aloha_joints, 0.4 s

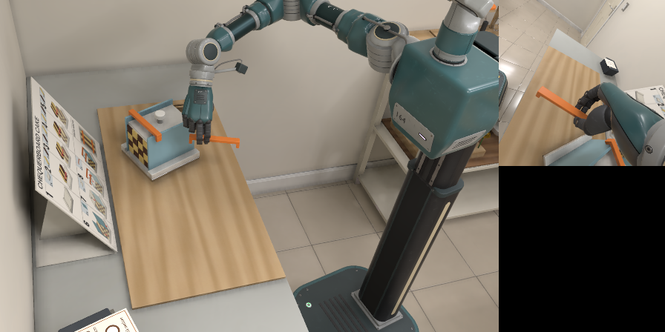R joints 68 82 -80 98 115 -54 -57, 469 -336 176, 0 -1 -100, 48 87 -1, 11, tips 15 34 124, 24 60 125, 7 60 126, -10 42 56, -22 42 51. Torso joints 761. Base. Camera 975 659 1128, -41 -61 -68, -87 48 10
[1.186, 1.430, -1.402, 1.718, 2.013, -0.950, -0.995, 0.12, 0.015, 0.034, 0.124, 0.024, 0.060, 0.125, 0.007, 0.060, 0.126, -0.010, 0.042, 0.056, -0.022, 0.042, 0.051, 0.761, 0.000, 0.000, 0.000]

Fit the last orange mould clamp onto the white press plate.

[1.194, 1.517, -1.362, 1.650, 1.982, -0.908, -0.803, 0.00, 0.016, 0.047, 0.120, 0.023, 0.054, 0.123, 0.006, 0.053, 0.122, -0.010, 0.043, 0.056, -0.021, 0.042, 0.051, 0.761, 0.000, 0.000, 0.000]
